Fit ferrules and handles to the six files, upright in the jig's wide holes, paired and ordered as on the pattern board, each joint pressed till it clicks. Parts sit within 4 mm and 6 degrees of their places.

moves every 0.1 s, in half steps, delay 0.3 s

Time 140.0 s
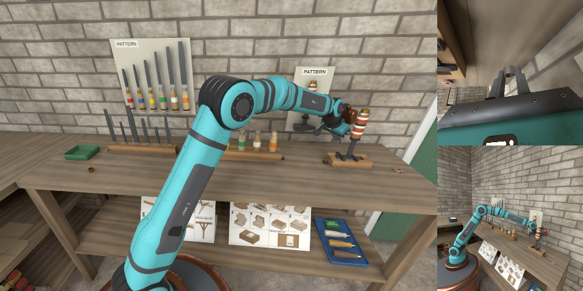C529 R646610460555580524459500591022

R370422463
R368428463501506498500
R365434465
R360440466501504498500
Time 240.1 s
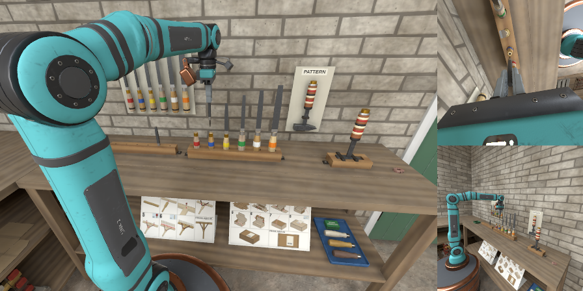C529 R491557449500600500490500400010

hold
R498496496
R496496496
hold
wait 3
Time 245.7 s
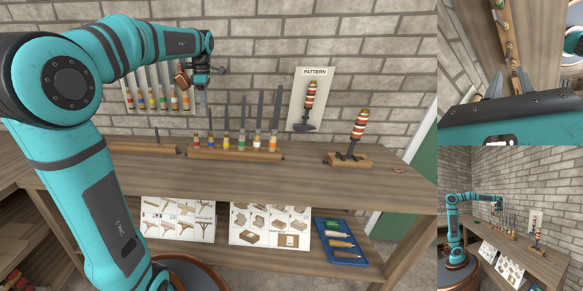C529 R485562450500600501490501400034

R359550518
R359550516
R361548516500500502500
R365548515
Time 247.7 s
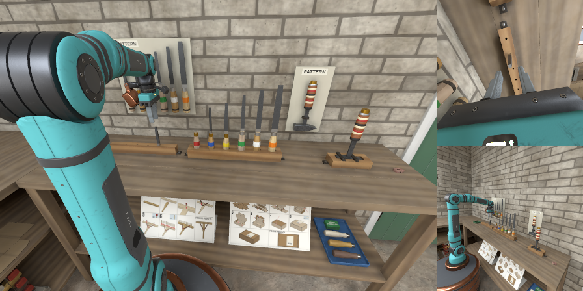C529 R426581458500600500490500400034

R502534498
R502544498
R502550498
R500554498
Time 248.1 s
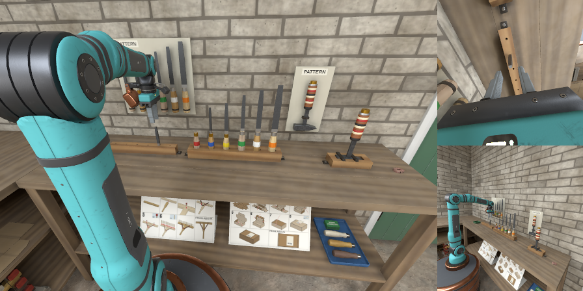C529 R426582458500600500490500400034

R500552498
R500552498
R500546498
R500538498
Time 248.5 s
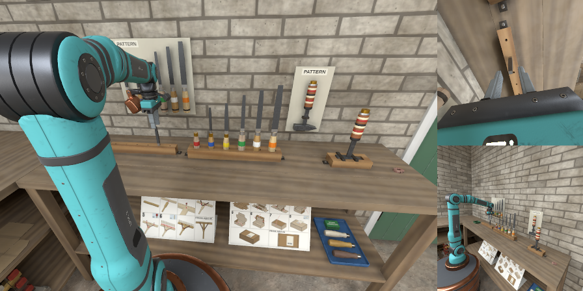C529 R427589458500600500490500400034

R500524498
R500512498
hold
R500500498500500500466
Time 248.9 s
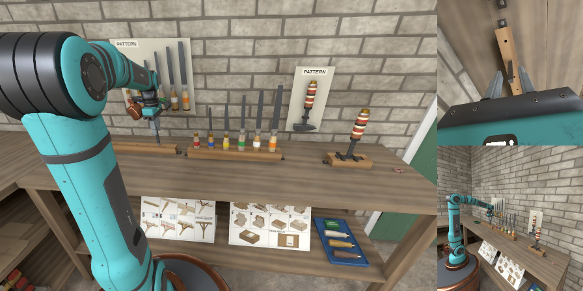C529 R427597458500600500490500400034

hold
hold
hold
hold
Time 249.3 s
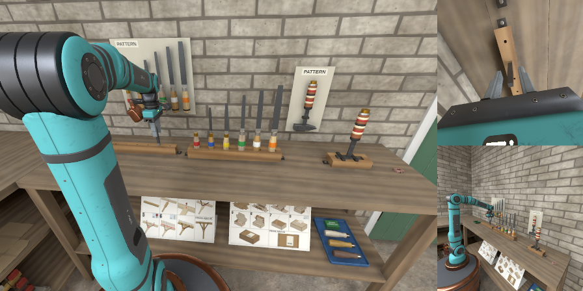C529 R427599458500600500490500400025

hold
R500482498
R502462498
R506426497
R516398496
R547388491
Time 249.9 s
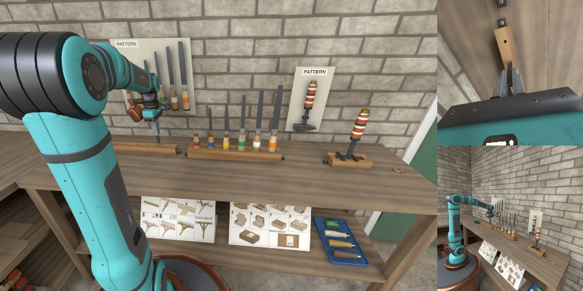C529 R427598458500600500490500400010

R583392484
R616408479
R636422475
R644432476
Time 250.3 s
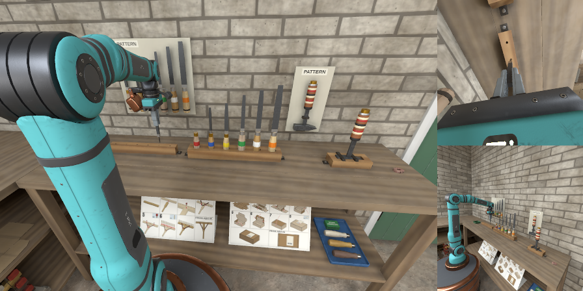C529 R430584457500600500490500400010

R646436476
R642438476
R636440475
R610450479
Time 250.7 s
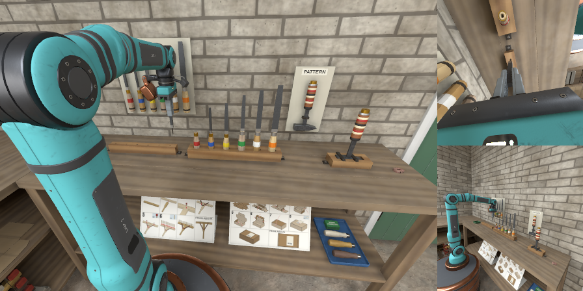C529 R450572454499600500490500400010

R583464484
R549478489
hold
hold
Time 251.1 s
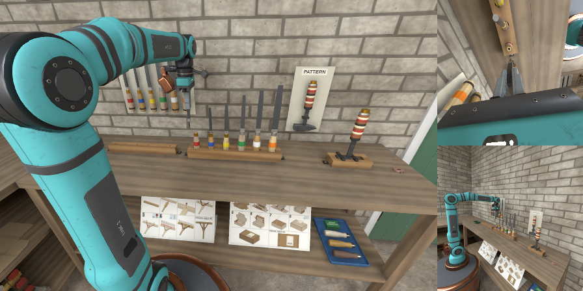C529 R469564451499600500490500400010

R502496498
hold
hold
R500510498
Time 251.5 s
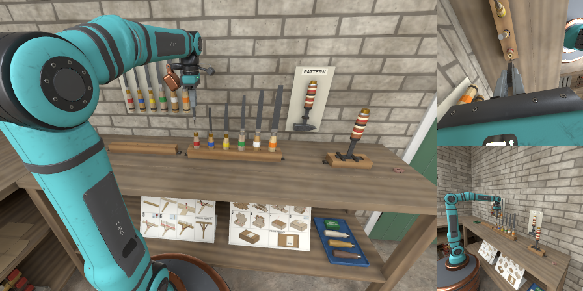C529 R474562450500600500490500400010

R500520498
R498530498
R498534500
R498532500
R500530498
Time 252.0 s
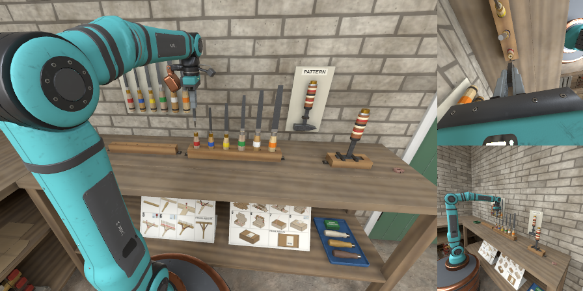C529 R474564451500600500490500400010

R500532498
R500534498
R500536498
R498540496
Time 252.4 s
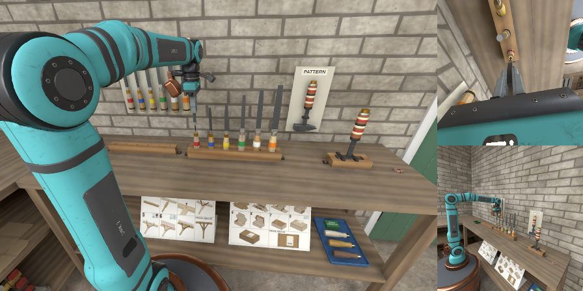C529 R474569451500600500490500400010

R498542496
R498544498
R500540498
R500536498
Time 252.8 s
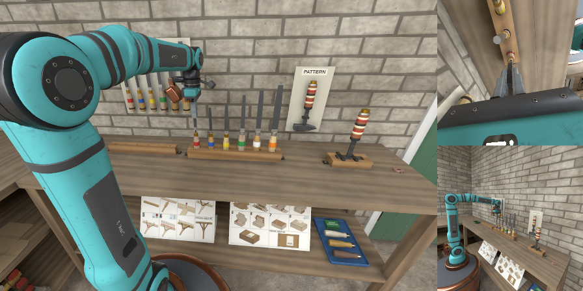C529 R474575451500600500490500400010

hold
R500534500
R500530500
hold
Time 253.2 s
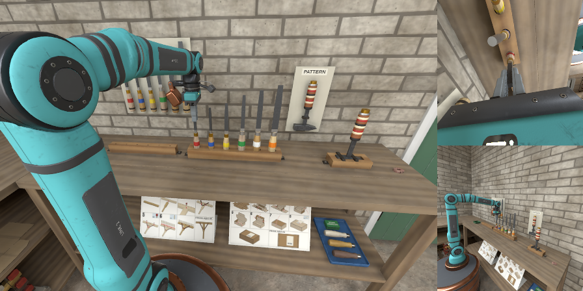C529 R474579450500600501490501400011

hold
R500514500
R500500500
R500488500
R500476500
R500474498
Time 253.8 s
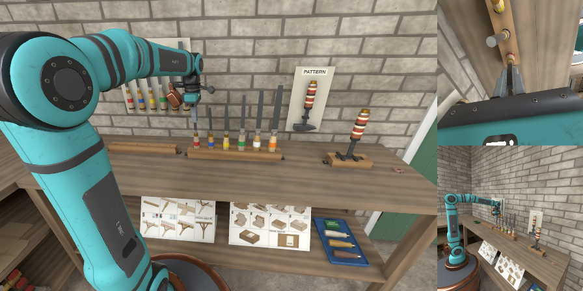C529 R474580450500600500490500400010

hold
hold
hold
hold
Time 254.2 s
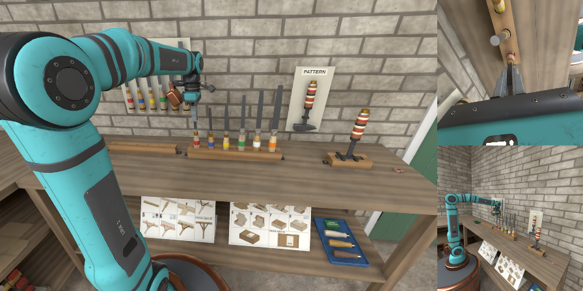C529 R474578451500600500490500400010

hold
hold
R498496496
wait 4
R500506498
R500516498
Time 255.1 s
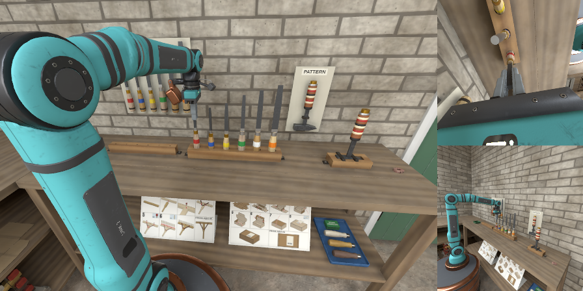C529 R474577451500600500490500400010

R500518498
R498512498500500500524
R498504498
hold
hold
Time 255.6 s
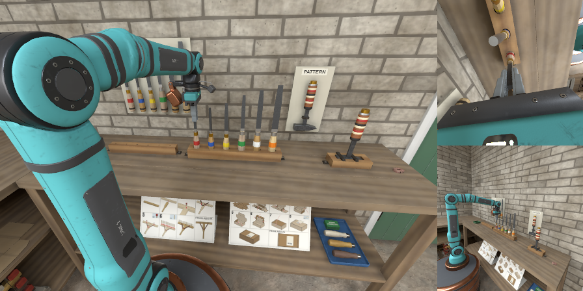C529 R474579451500600500490500400010

R500496498
R500484496
R500464496
R500430496
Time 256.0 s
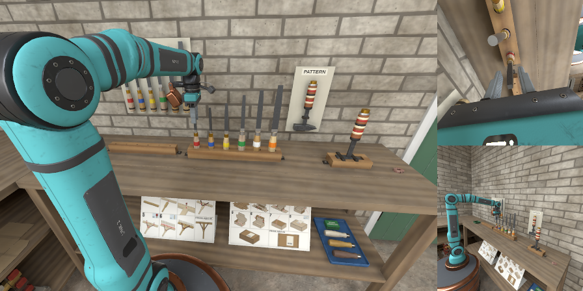C529 R474580451500600500490500400034

R501402492502502500500
R506402475500512504500
R510418459503526508526
R513444450503542512500
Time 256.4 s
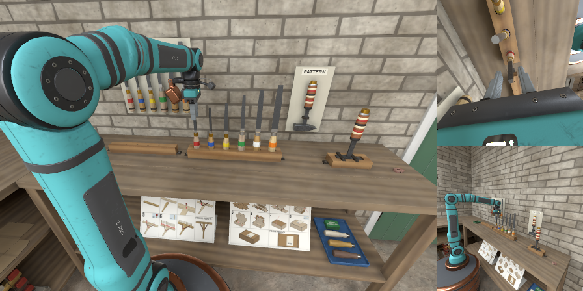C529 R474574451500600500490500400034

R513464448504556516500
R512476449506562517500
R512480447507566517500
R515482443508566516500
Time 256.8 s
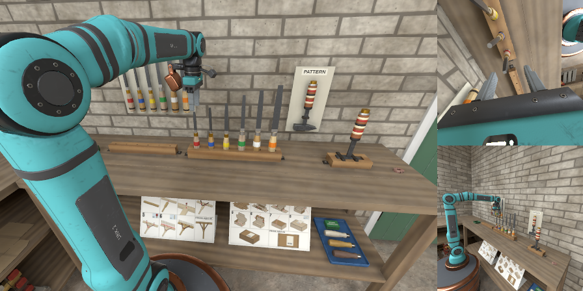C529 R475562445496600502477501403060

R515484439510568515500
R519484438512568516500
R519486437513568515500
R520484438516566513500
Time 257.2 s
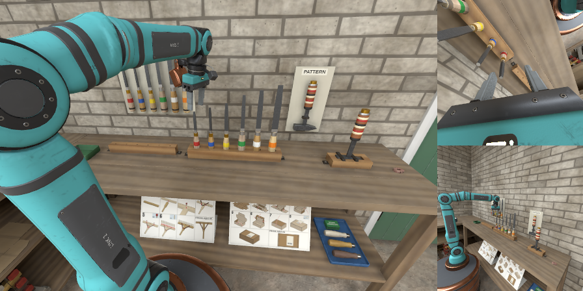C529 R477559438489599508445500416060

R520484439516566510500
R522484438517566508500
R522484438516568508500
R525484438519568506500
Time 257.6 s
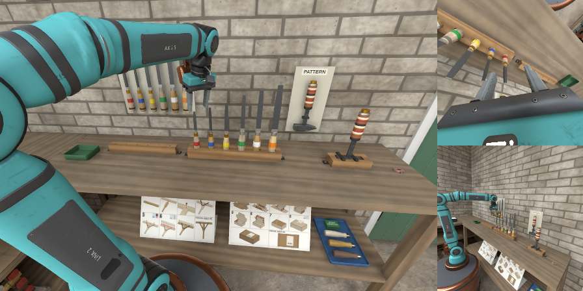C529 R480557428486597519420500441060

R525484439520568504500
R525484439518564502500
R524486442516560502500
R521488453514550500500
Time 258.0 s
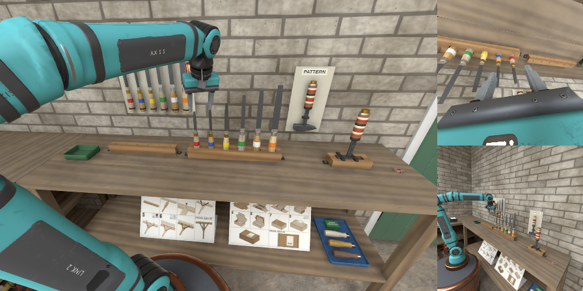C529 R483555421489595531405500468060

R516492465510538501500
R510494478506522500500
hold
hold
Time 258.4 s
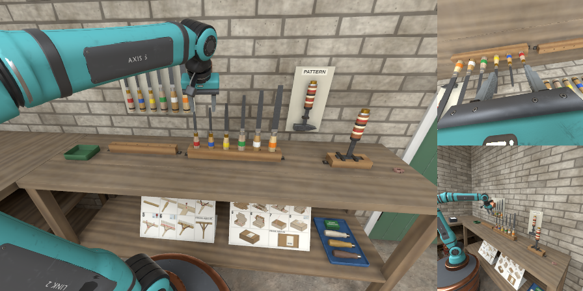C529 R487553411501591542400500503060

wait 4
R504500500
hold
hold
hold
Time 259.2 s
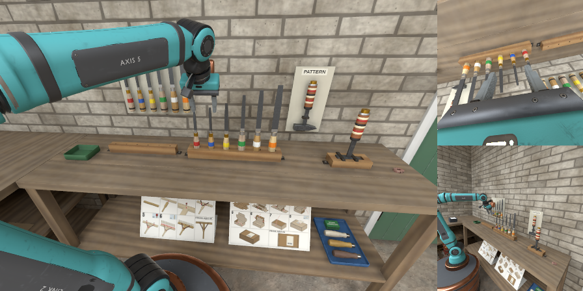C529 R488553409504590543400500510060

hold
hold
hold
hold
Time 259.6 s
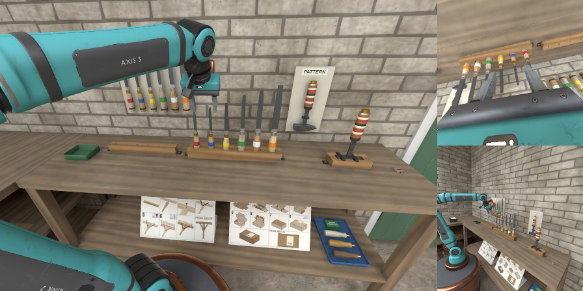C529 R488553410504590543400500510060

hold
hold
hold
hold
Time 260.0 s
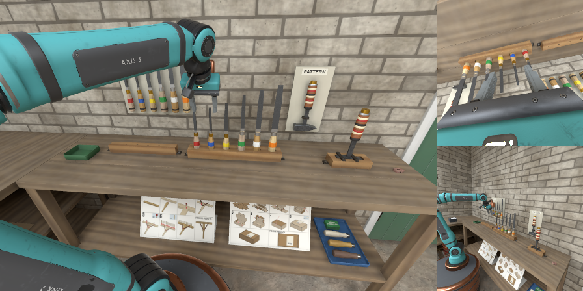C529 R488553410504590543400500510060

hold
hold
hold
hold
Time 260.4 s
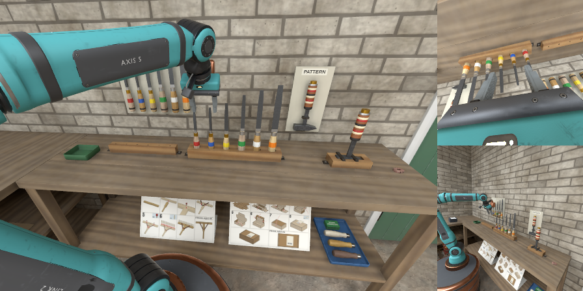C529 R488553410504590543400500510060

done
